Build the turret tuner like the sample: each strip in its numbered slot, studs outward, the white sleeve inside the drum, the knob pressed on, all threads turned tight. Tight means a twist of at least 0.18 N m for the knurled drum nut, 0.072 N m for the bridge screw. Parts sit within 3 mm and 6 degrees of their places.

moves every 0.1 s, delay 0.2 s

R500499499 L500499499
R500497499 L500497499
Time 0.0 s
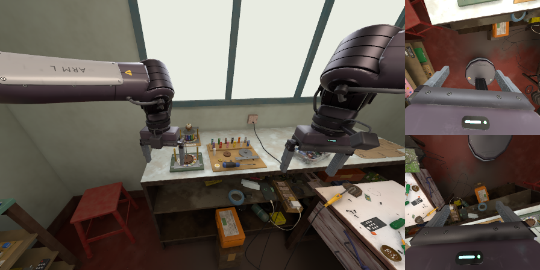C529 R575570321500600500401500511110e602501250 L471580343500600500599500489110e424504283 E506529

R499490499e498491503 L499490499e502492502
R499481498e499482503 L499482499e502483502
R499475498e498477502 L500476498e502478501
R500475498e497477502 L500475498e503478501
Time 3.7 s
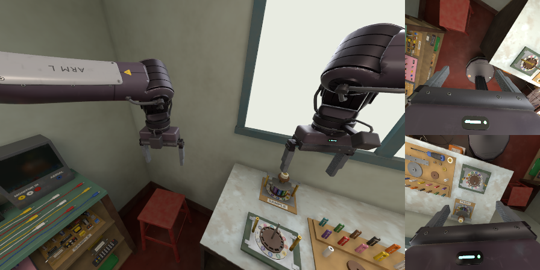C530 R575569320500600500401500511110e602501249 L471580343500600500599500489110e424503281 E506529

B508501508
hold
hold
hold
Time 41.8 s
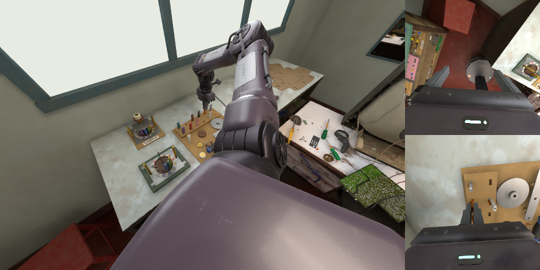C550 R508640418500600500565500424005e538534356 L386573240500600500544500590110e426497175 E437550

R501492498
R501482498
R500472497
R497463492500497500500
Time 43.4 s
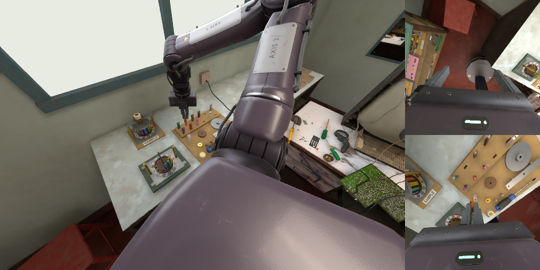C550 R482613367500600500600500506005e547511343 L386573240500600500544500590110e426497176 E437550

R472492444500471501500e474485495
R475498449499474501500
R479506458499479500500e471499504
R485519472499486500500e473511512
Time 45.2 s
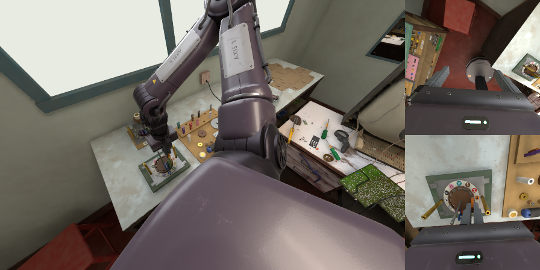C550 R465633333500600500577500564005e520513348 L386573240500600500544500590110e427496176 E437550

R501504499
R501504499
R500504499501499500500
R500504499
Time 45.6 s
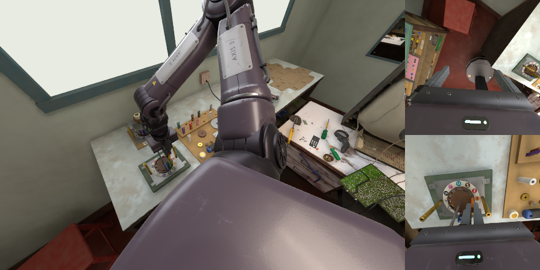C550 R465634333500600500577500564005e519514348 L386573240500600500544500590110e427496176 E437550

R500503499500500500500
hold
hold
R501499500
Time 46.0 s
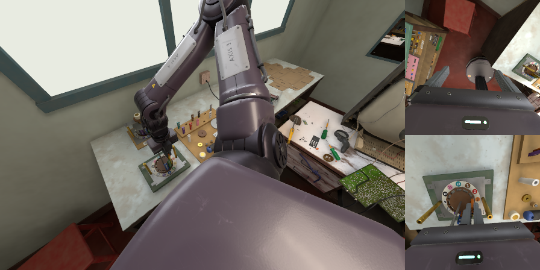C550 R465636333500600500577500564005e517514349 L386573241500600500544500590110e427497176 E437550

hold
R501499499501500500510
R501499499501500500508
hold
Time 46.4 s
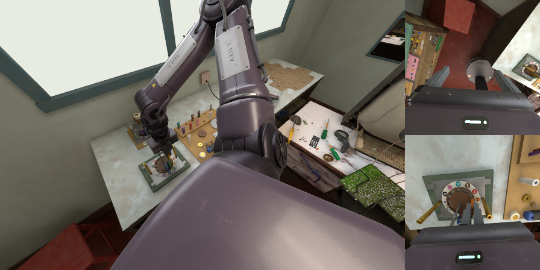C550 R465636333500600500577500564005e517514349 L386573241500600500544500590110e427496176 E437550

hold
hold
hold
hold
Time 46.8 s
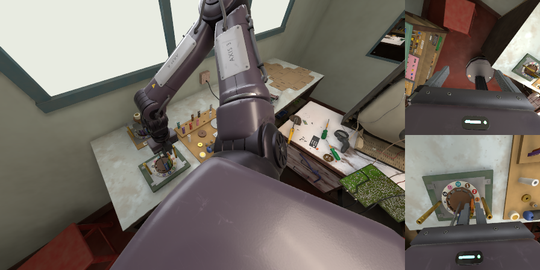C550 R465636333500600500577500564013e517514348 L386573240500600500544500590110e427496176 E437550

R500496499
R500492499
R501482499
R501470499
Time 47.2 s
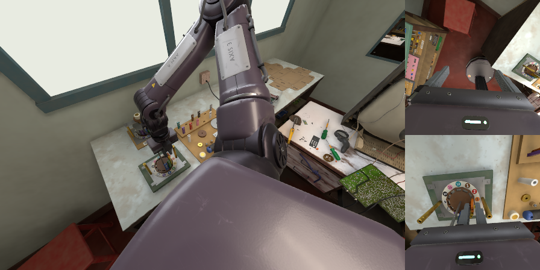C550 R465635333500600501577500564013e517514348 L386573240500600500544500590110e427496176 E437550

R502464503500497500500
R504464509499492500509
R507475519499483500500
R510491529500473500500
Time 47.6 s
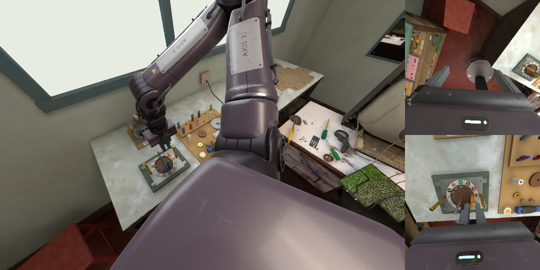C550 R465624333500600500575500566013e525509346 L386573240500600500544500590110e427496176 E437550

R512504536500465500500
R512511540500460500500
R512515541501456500500
R513515540501455500500
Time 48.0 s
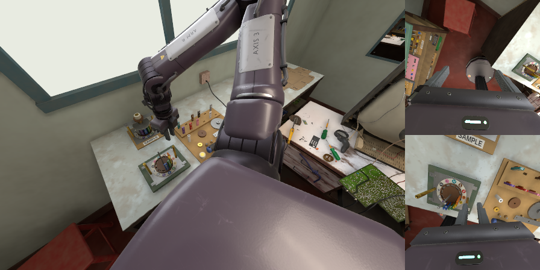C550 R469620348500600499539501592022e532507344 L386573241500600500544500590110e426497176 E437550

R513515539501455500500
R513514538501456501500e491507506
R511515533500462500500e492510508
R509515526500469500500
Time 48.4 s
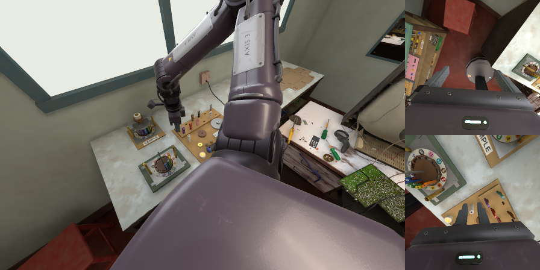C550 R474626364500600500481500598022e530507344 L386573240500600500544500590110e426497176 E437550

R506512517501479500500
R502507507501489500500
R502504501
hold
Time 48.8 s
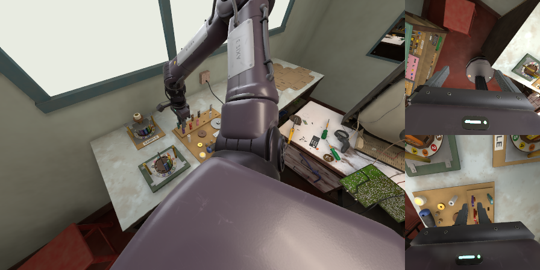C550 R477633376500600500439501579022e526511346 L386573240500600500544500590110e426497175 E437550

R501499499500500501500
hold
hold
R500500498
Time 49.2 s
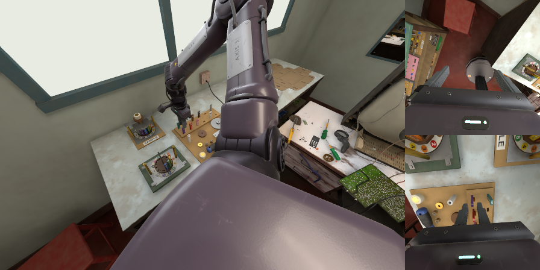C550 R478634377500600500436500577022e526511347 L386573240500600500544500590110e427497175 E437550

R500503498
R500507498
R499510498
R499510497
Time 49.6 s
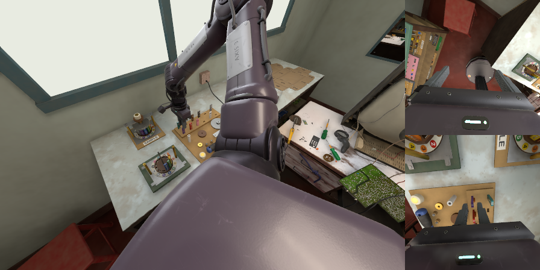C550 R477635376500600500436500577022e526512347 L386573240500600500544500590110e426497175 E437550

R500507497
R500503498501499500500
R501501499501499500478
R501500498500500500500
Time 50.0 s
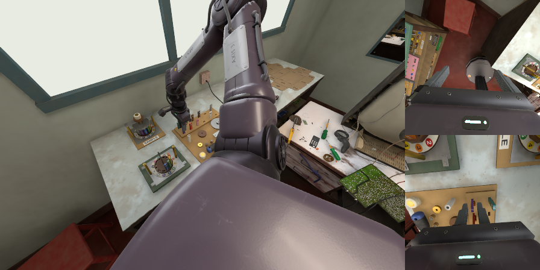C550 R477640376500600500436500577022e524514349 L386573240500600500544500590110e427497175 E437550

hold
hold
hold
hold
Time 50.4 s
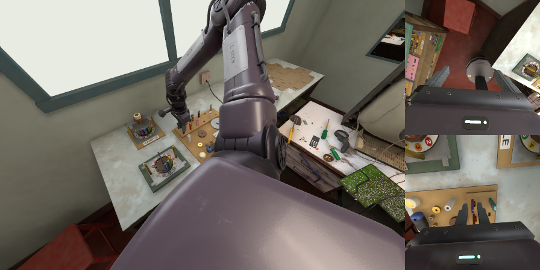C550 R477640376500600500436500576021e523514349 L386573240500600500544500590110e426497175 E437550

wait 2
R500498499
R500497499
R501495499
R501488498
